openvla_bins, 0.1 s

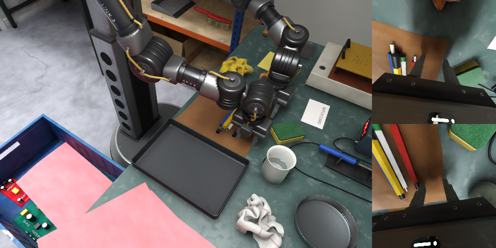R 201 47 866, 5 56 83, 82 45 -35, 43. L 287 -48 937, -5 66 75, 82 45 -35, 43. Base. Camera 741, 0 -61 -79

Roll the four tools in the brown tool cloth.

128 130 131 128 128 128 99 128 130 130 128 128 128 101 128 128 128
